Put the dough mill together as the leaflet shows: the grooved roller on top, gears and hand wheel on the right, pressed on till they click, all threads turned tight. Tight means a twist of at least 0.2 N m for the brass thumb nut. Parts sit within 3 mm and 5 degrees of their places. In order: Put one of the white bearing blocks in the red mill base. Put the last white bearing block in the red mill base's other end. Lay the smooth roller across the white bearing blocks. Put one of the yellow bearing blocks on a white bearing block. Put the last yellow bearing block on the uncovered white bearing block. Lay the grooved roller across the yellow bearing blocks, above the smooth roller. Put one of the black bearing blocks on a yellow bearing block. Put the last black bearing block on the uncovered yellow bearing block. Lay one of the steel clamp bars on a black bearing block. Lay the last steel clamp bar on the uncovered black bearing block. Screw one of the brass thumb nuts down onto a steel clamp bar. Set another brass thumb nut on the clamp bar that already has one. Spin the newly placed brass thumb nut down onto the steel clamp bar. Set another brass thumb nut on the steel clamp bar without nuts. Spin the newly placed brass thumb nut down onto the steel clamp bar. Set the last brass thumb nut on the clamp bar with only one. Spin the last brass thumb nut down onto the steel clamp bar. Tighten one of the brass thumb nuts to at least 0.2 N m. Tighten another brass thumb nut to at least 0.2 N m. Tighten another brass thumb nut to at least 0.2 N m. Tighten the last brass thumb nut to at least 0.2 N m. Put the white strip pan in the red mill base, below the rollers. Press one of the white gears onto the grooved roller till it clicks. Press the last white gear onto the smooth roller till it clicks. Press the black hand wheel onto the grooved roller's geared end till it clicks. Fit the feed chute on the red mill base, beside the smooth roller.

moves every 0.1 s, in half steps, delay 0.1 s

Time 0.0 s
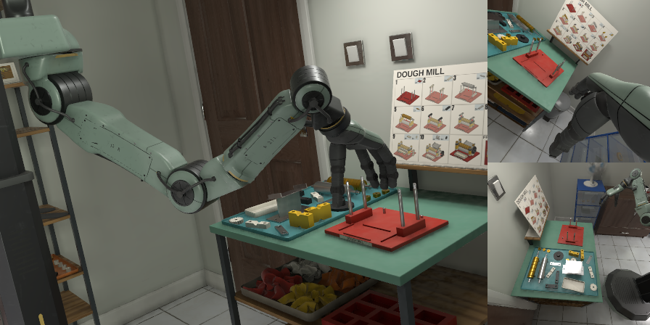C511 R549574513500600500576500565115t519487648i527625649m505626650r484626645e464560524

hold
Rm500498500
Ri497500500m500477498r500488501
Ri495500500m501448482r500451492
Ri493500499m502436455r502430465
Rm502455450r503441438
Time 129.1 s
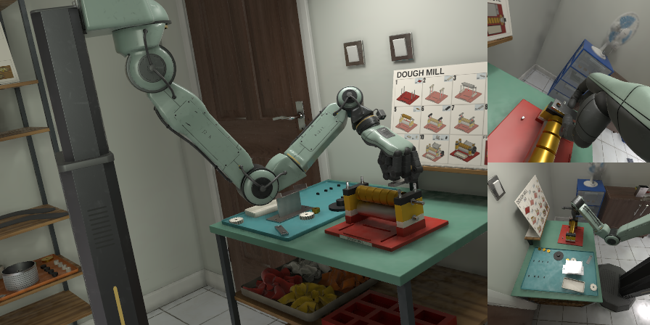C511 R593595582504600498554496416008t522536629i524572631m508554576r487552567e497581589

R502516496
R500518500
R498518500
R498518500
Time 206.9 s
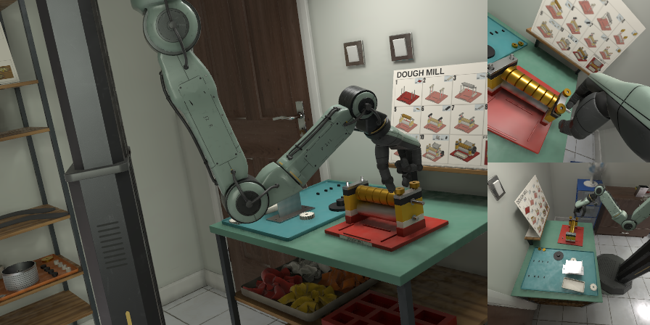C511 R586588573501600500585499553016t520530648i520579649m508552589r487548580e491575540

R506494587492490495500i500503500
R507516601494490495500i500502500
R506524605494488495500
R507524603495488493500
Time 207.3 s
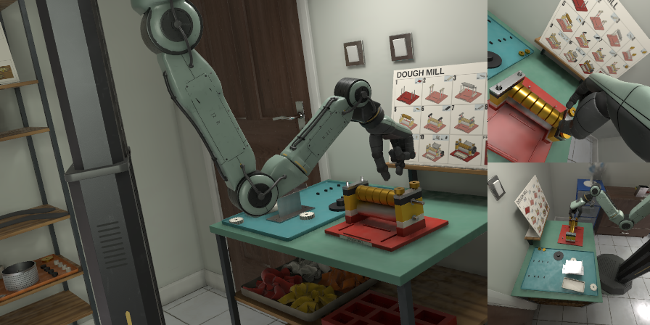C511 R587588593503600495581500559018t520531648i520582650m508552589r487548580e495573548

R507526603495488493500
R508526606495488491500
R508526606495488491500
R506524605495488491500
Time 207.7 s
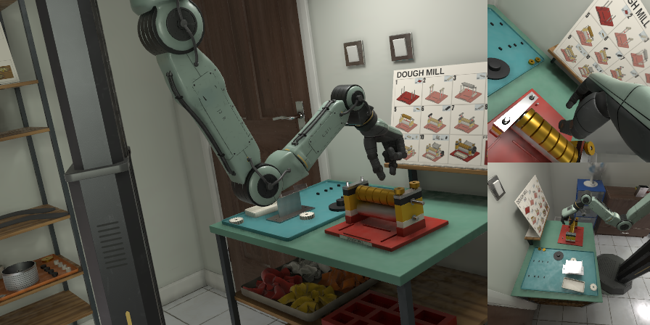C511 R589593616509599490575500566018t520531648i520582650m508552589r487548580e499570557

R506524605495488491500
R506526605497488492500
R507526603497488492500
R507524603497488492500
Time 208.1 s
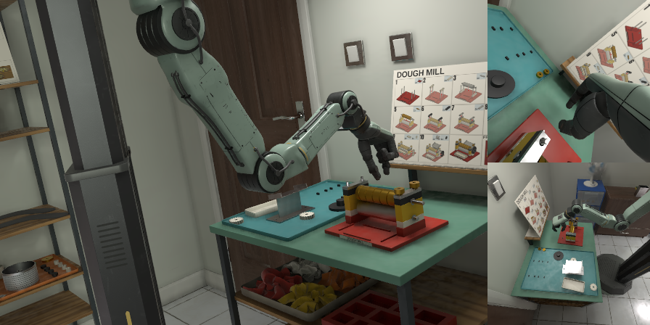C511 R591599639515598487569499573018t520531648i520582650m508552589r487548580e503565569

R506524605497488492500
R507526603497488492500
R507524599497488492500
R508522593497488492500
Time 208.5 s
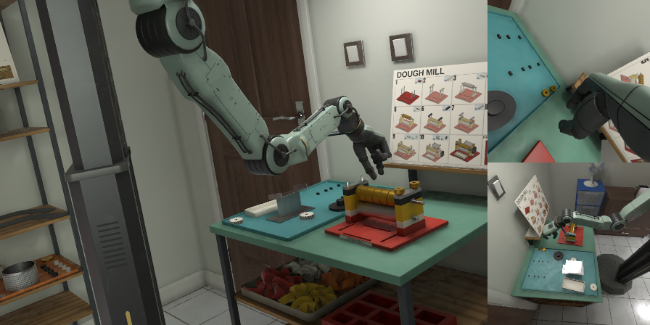C511 R592604661521596484562499578018t520531648i520582650m508552589r487548580e508556583

R506518575499490494500
R504512553500494496500
R503506528502496496500
hold
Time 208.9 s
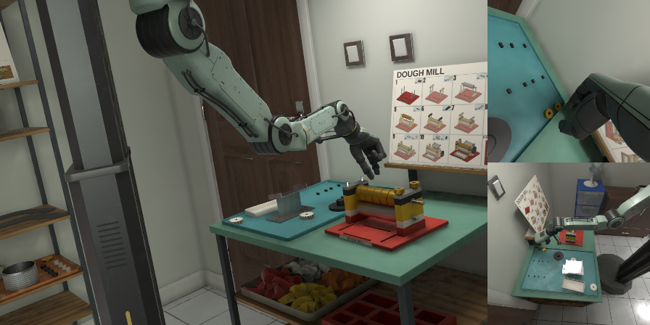C511 R593607676526595483557499582018t520531648i520582650m508552589r487548580e511548592

hold
hold
hold
R500500500
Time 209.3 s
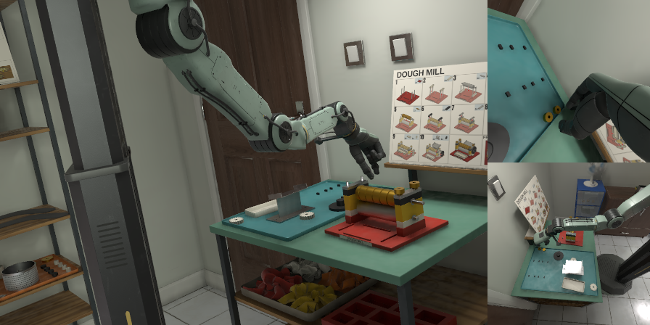C511 R593608676527595484557498582018t520531648i520582650m508552589r487548580e511549591

R500504500
R500516500e500516502
R500530500e500532500
R500536500e500540500
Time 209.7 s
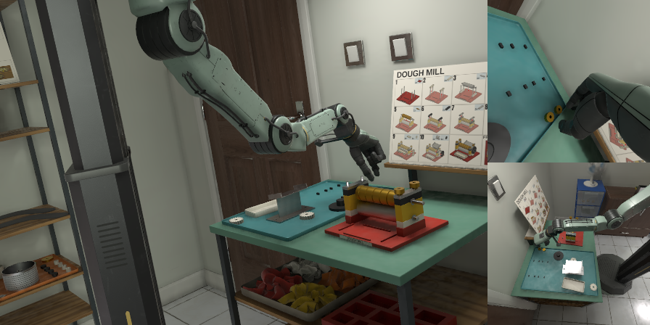C511 R593611676527595484557498582018t520531648i520582650m508552589r487548580e511552591

R500528500e500532500
R500514500e500516500
hold
hold
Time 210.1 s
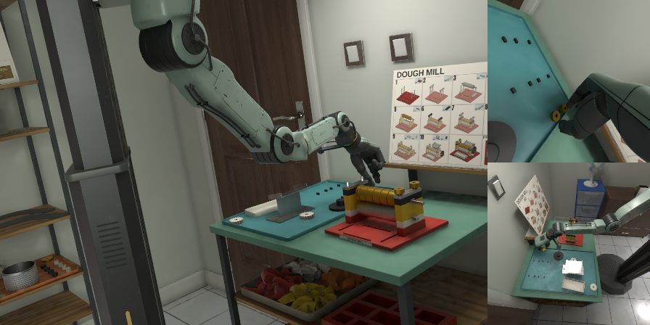C511 R593615677527595484557498582018t520531648i520582650m508552589r487548580e511556591

hold
hold
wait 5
R500520498
R500542496
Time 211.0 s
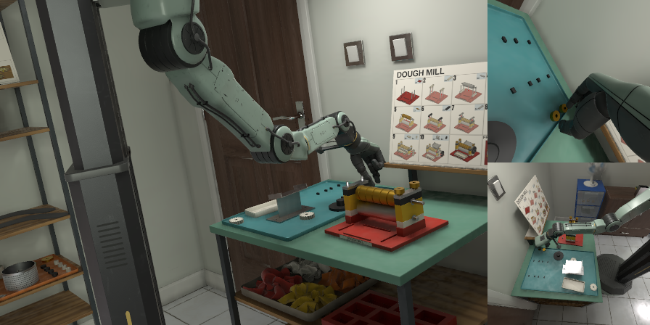C511 R594616677527595484557498582018t520531648i520582650m508552589r487548580e511556591

R500548496498502500500
R500542498
R500524502
R502506504t500504500i500497500m500500499r500500499
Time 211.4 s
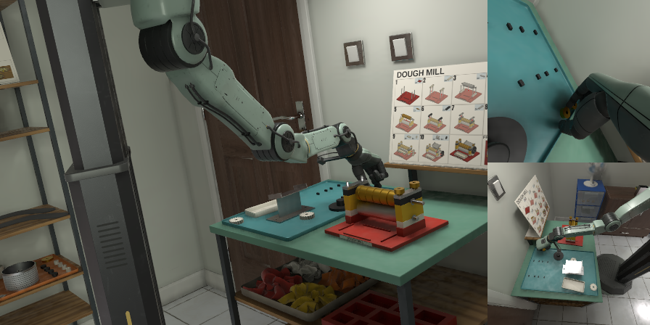C511 R593626676526595483558499582018t519530648i520582650m508552589r487548580e511555592

Rt501509498i501491498m500500496r500500496
R502500502t502515497i502486497
Rt501510498i501491498m500500496r500500496
Rt500511498i501490498m500500496r500500497
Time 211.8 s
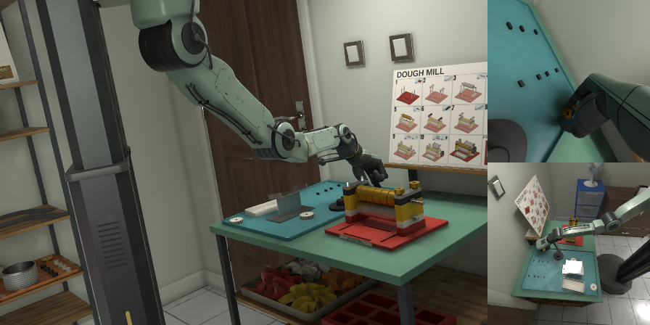C511 R594625677527595483557498582009t520537647i521576649m508552585r487549576e512554593

Ri501490497m500500496r500500497
Rt501512497i502488497m500500496r500501497
Rt501512497i502487497m500500496r500501497
Rm500500496r500501497
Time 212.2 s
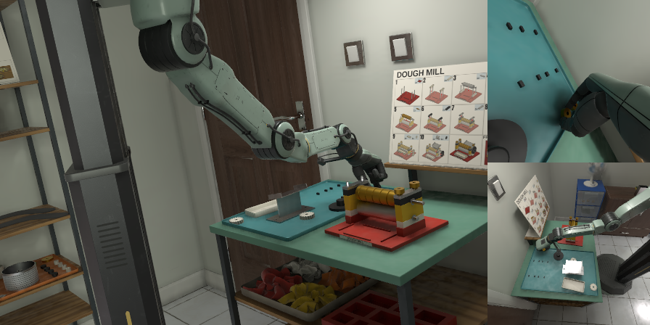C511 R594625677527595483557498582008t520537648i521576649m508553580r487549572e512554593

Rr500501497
R500500498m500501498r500501497
R500490498e500492498
R500476498e500474498
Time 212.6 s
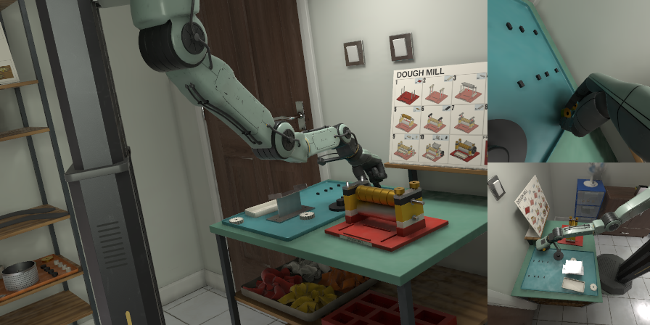C511 R594625676527595483557498582009t520537648i521576650m508553577r486551568e512554593

R500464500e502462500
R500464500i502487496m500501499r500501499e502464500
R500476500e502478500
hold
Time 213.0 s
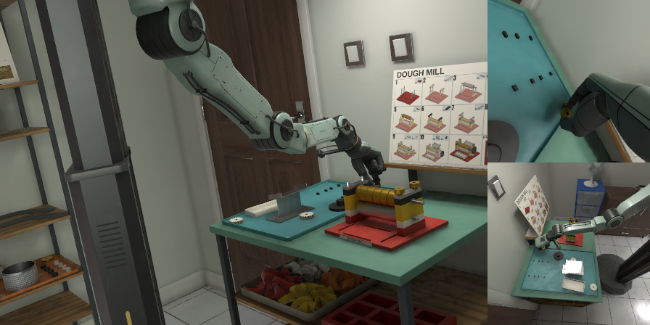C511 R594618676527595483557498582009t520537648i521576650m508554576r486551567e512547593

hold
hold
hold
R498476500
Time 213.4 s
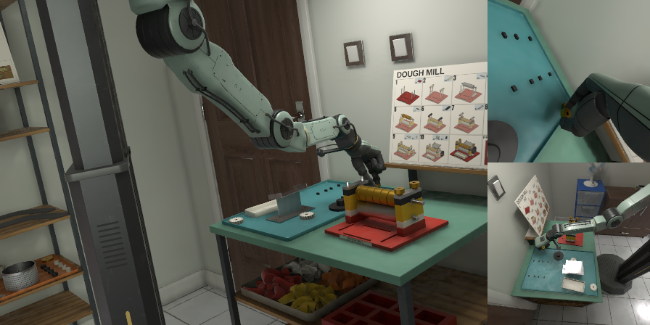C511 R594618676527595483557498582009t520537648i521576650m508555576r486552567e512547593

R498454496500498500500
R494442483500494500500
R489440471500492500500
R484442460500488502500
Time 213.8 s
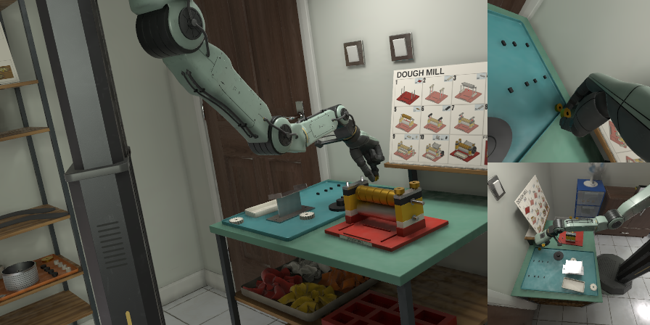C511 R593608674527595484555498583009t520537648i521576650m508555576r486552567e510550590

R478454445500484502500
R473468433498482500500
R471474420498478500500
R466474410498474502500
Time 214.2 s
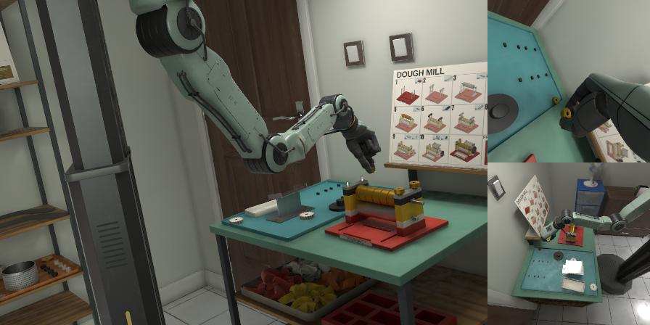C511 R587598659530595489542497591009t520537648i521576650m508555576r486552567e504562575

R464474403498472502500
R464474403498472502500
R464476405498474504500
R466476410498474504500
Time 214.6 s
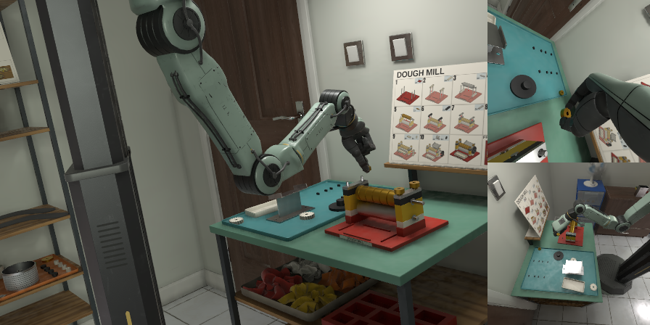C511 R580592641532595495524497597009t520537648i521576650m508555576r486552567e499568564

R472484426498478502500
R480494445498484502500
R489500469
hold
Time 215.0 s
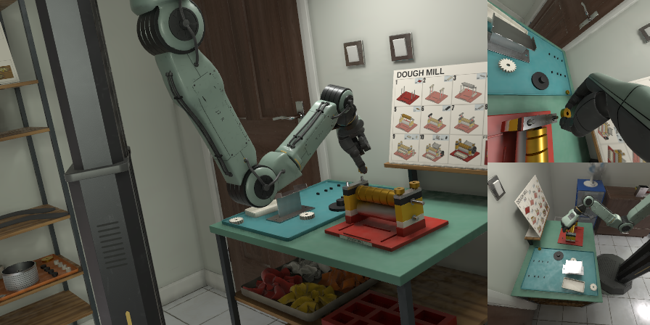C511 R575589627532595499510498599009t520537648i521576650m508555576r486552567e494572554

R500502500
hold
hold
hold
hold
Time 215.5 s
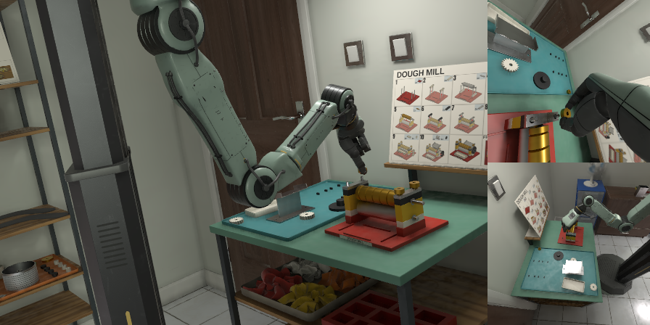C511 R575590626531595498510499599009t520537648i521576650m508555576r486552567e494572554

R495508493500498500500
R491516489502496500500
R493518493
R496518498500504500500
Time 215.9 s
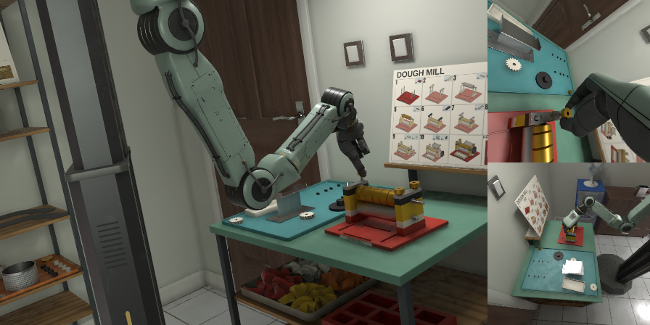C511 R573592625531595500508498600009t520537648i521576650m508555576r486552567e493573553

R500514502500530500500
R502506504500556500500
R500504504500566498500
R502504502498568498500
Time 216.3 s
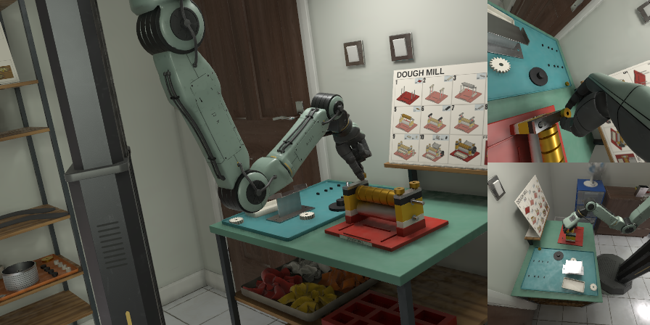C511 R573594625529595489541497591009t519537648i521576650m508555576r486552567e487574553

R504504502498570500500
R504504502500572500500
R504502502500572500500
R504504502498576500500
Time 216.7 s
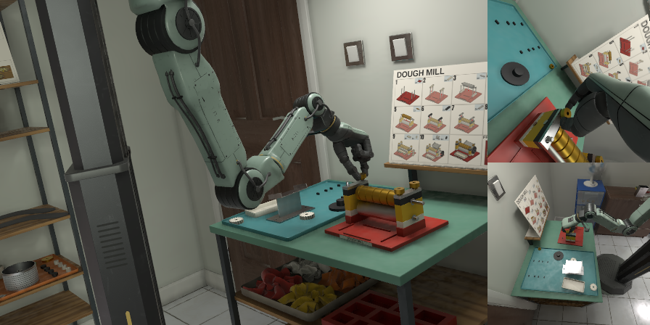C511 R573594625521595478578498563009t519537648i521576649m508555576r486552567e487574557

R506504501498578500500
R506504501498580500500
R506502501498580500500
R504502498498556500500
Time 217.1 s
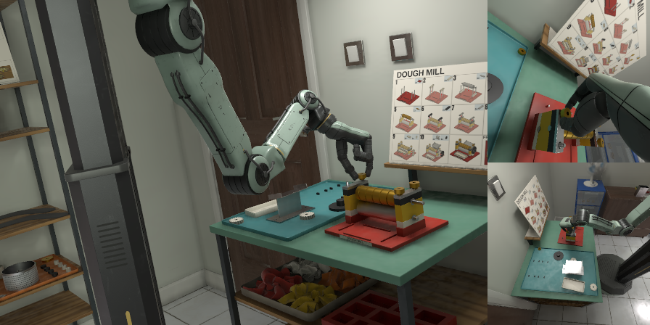C511 R574594626502595469600498502009t519537648i521576649m508555576r486552567e494567573

hold
R500502498498504500500
Rt503513497
Rt502511497i501490497
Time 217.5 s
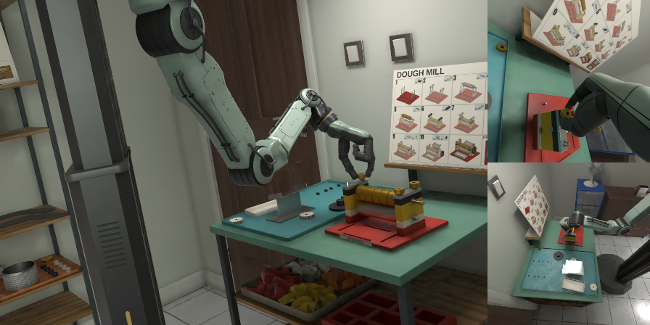C511 R574594626500595468600498492009t520537648i521575649m508555576r486552567e495565576

Rt500505499i500496499
Rt499500500i500501500
Rt499499500
Rt500499500
Rt500499500i500501500
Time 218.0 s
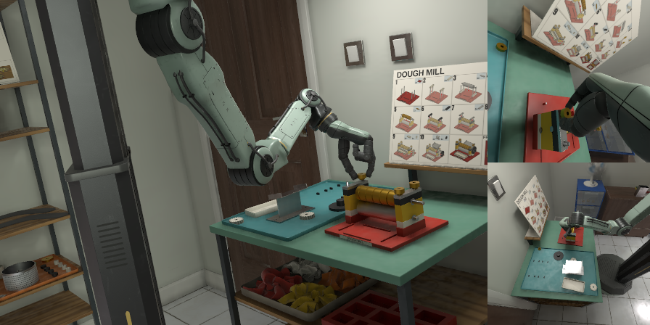C511 R574594625500595468600498492012t519535648i521577650m508555576r486552567e495565576

Rt500498500i500502500
Rt500497500i499503500
Ri500501500
Rt500498500i499502500m500499506r500498505
R500500500502500500500m500497509r500498506
R500500496515502506500t500499500m500498509r500500508
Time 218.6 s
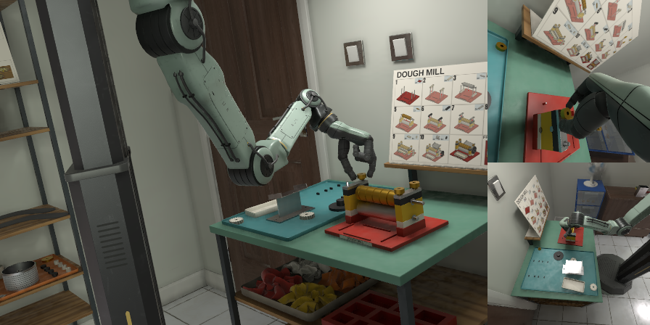C511 R574594625500595468600498492016t519532648i520580650m508553579r487550570e495565576

R503500492533502514500i500501500m500501505r500499507
R505502491542502517500m500501504r500499506
R503500488542502517500
R490494481530500521500m499500503
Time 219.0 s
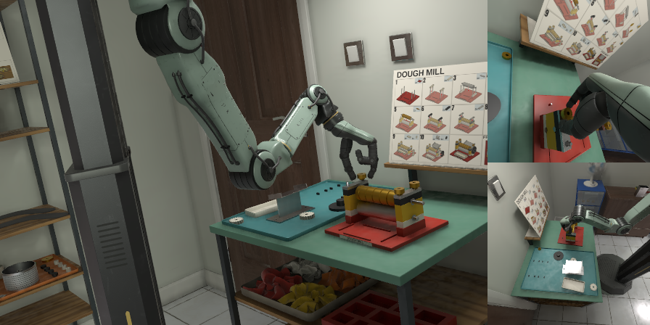C511 R574594625490599492599510491017t519531648i520582650m508553587r487549578e496568568

R475488471515496528500
R460490475504494523500m500500502
R451496489499492510500
R454500517500492502500
